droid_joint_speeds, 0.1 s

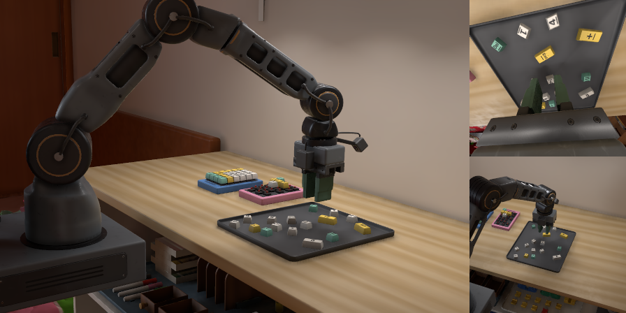R joints 22 33 91 0 56 -24, 527 -183 74, 0 1 -100, 3 -100 0, 24. Torso joints 375. Base. Camera -307 -1103 407, 55 81 -21, 83 -56 2

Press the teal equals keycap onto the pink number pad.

[0.40, 0.22, -0.16, 0.00, -0.06, -0.40, 0.74, 0.000, 0.000, 0.000, 0.00]
